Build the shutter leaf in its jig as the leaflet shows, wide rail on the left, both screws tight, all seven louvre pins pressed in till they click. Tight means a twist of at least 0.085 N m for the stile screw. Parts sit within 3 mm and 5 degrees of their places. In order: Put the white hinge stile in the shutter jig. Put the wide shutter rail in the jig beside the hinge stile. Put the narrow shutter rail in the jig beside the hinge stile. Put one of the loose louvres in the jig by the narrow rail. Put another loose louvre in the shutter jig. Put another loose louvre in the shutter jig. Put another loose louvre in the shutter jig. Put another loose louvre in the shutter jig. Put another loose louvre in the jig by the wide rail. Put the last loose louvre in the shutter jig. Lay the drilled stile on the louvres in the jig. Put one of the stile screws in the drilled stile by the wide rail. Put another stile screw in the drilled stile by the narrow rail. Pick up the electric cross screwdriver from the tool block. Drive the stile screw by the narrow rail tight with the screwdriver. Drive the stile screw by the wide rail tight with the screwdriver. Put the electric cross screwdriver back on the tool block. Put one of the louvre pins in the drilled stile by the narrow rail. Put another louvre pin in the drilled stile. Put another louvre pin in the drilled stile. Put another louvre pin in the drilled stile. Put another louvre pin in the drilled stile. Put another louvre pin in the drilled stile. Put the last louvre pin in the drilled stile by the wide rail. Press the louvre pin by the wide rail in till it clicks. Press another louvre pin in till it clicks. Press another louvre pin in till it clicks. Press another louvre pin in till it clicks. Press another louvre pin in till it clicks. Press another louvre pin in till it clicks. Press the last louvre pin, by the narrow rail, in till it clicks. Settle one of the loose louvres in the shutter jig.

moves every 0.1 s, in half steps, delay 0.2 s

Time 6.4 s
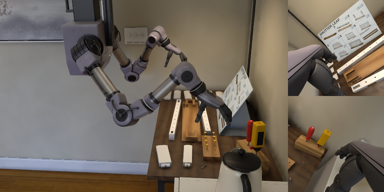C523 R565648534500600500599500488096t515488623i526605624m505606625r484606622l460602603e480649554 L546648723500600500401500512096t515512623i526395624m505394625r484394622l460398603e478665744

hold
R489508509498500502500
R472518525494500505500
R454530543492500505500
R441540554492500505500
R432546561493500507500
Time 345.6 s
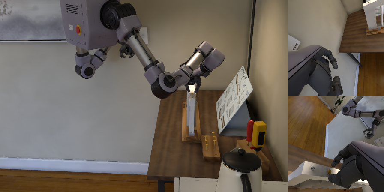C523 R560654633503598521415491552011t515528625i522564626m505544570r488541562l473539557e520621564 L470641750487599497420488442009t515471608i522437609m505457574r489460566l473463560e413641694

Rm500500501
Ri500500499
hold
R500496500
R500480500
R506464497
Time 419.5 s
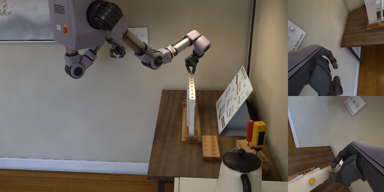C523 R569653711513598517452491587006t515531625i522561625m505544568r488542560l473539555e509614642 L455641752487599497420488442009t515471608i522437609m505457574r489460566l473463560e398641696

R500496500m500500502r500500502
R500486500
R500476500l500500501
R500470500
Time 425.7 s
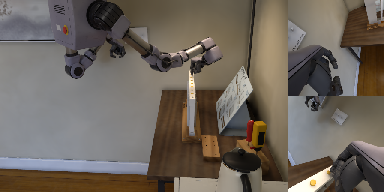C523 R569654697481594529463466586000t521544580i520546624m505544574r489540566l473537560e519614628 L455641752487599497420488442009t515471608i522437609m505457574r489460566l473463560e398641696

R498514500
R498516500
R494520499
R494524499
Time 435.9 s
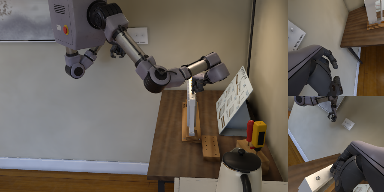C523 R561656632480594529462465586000t521544580i520546624m505544574r489540566l473537560e512614561 L455642752487599497420488442009t515471608i522437609m505457574r489460566l473463560e398641696

R504472502
R504480500i500501500
Ri500499500
R500500500
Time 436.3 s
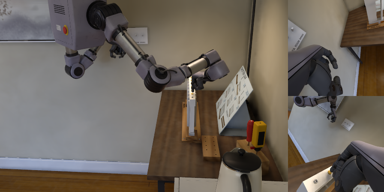C523 R562653632480594528463466586000t521544580i520547625m505544574r489540566l473537560e513612560 L455641752487599497420488442009t515471608i522437609m505457574r489460566l473463560e398641696

Ri500501500
hold
Rt499500508i501510503
Rt497492529i502528505
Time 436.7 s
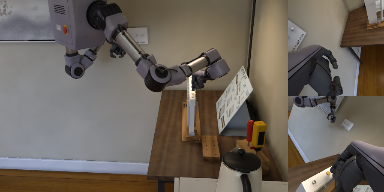C523 R562652632480594528463466586000t521544580i520546624m505544574r489540566l473537560e513611560 L455641752487599497420488442009t515471608i522437609m505457574r489460566l473463560e398641696

Rt495468543i504545503
Rt495449534i505546498
Rt497454514i503532495
Rt499472499
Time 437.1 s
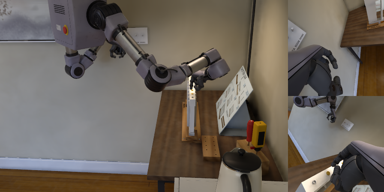C523 R562652632480594529463466586007t519536609i523573629m505544574r489540566l473537560e513611560 L455641752487599497420488442009t515471608i522437609m505457574r489460566l473463560e398641696

Rt499488498
hold
hold
Ri500503499
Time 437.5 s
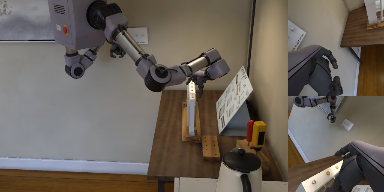C523 R562652632480594529463466586068t515490623i526602626m505544574r489540566l473537560e513611560 L455641752487599497420488442009t515471608i522437609m505457574r489460566l473463560e398641696

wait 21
R511498505493508491500t500508502i500497501
R521494510486518483500t500512502i499493501
R528492515481526476500t500514501i499490500
R532494517481532472500t500512500i499490500
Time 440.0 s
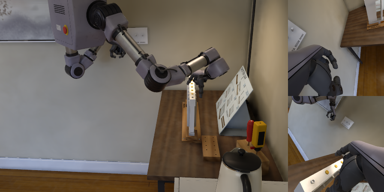C523 R563652632485595526465470589067t515491624i526602626m505544574r489540566l473537560e513611559 L455641752487599497420488442009t515471608i522437609m505457574r489460566l473463560e398641696

R532498515480536466500t500510500i499491500
R529500511482540462500t500510500i499491500
R522502504486542459500t500511500i499490500
R516506496490544459500t500511500i499490500
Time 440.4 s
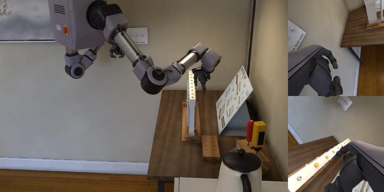C523 R571651635511599513483489598045t515507625i524589626m505544574r489540566l473537560e509613558 L455641752487599497420488442009t515471608i522437609m505457574r489460566l473463560e398641696

R509506485492544461500t500510500i499490500
R502506476492546463500t500508500i499490500
R492506465494548462500t500507500i499489500
R486506459496550464500t500507500i499494500
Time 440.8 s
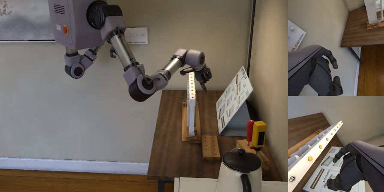C523 R575651633540592497513497599025t515519625i523576626m505544574r489540566l473537560e497621558 L455641752487599497420488442009t515471608i522437609m505457574r489460566l473463560e398641696

R477506452495550466500t500503500i500494500
R469506449495550466500t500500499i500496499
R457504448495550466500t500506499i499491498m500500499r500500499l500500499
R447504449494550464500t500502500i500499500m500500499
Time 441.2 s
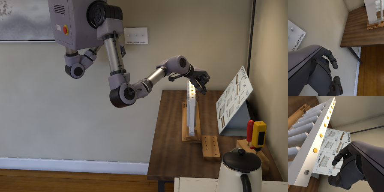C523 R573651623557579478546492588014t515526625i522567626m505544574r489540566l473537560e477631563 L455641752487599497420488442009t515471608i522437609m505457574r489460566l473463560e398641696

R434504462492546463500m500499500
R423506478492540463500i500504501m500500501
R418510508492526461500t500499500r500500501
R419516536492512461500
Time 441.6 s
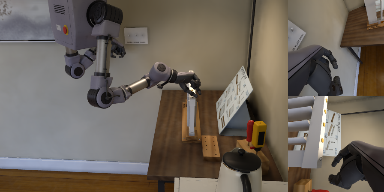C523 R561651613563562454570479568011t515528624i522564626m505543574r489540565l473537559e451635572 L455641752487599497420488442009t515471608i522437609m505457574r489460566l473463560e398641696

R424524564494498464500
R442536586499482472500
R464550600502470482500
R486560604505462491500
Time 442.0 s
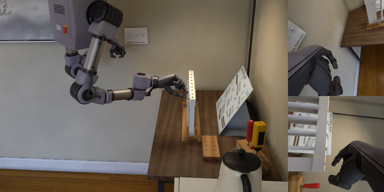C523 R545653622574542448566463565012t515527624i522566626m505544575r489540566l473537559e431632582 L455641752487599497420487442009t515471608i522437609m505457574r489460566l473463560e398641696

R506564598504460502500
R521564590503460512500
R530556577502466516500
R530546561500472516500
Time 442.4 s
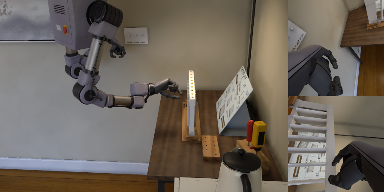C523 R544665644587539470546459579012t515527624i522566626m505544575r489540566l473537559e433634585 L455641752487599497420488442009t515471608i522437609m505457574r489460566l473463560e398641696

R527536548499478514500
R519526532499484510500
R512516519499490506500
R505508512500494504500
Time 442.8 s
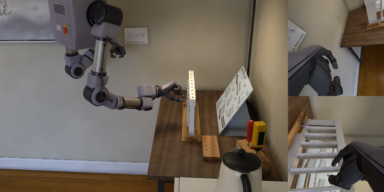C523 R549674657587548486534463586012t515527624i522566626m505544575r489540566l473537559e444638587 L455641752487599497420488442009t515471608i522437609m505457574r489460566l473463560e398641696

R503506508
hold
hold
hold
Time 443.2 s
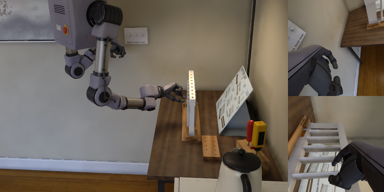C523 R551676660586550490532464588012t515527624i522566626m505544575r489540566l473537559e447638588 L455641752487599497420488442009t515471608i522437609m505457574r489460566l473463560e398641696

R510504499
R520510500500498500500
R526514499
R524514498
R518510498
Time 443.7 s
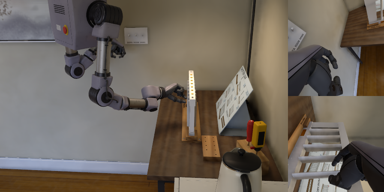C523 R553677660586550490531464588012t515527624i522566626m505544575r489540566l473537559e450639588 L455641752487599497420488442009t515471608i522437609m505457574r489460566l473463560e398641696

R512506499
R506504499
hold
hold
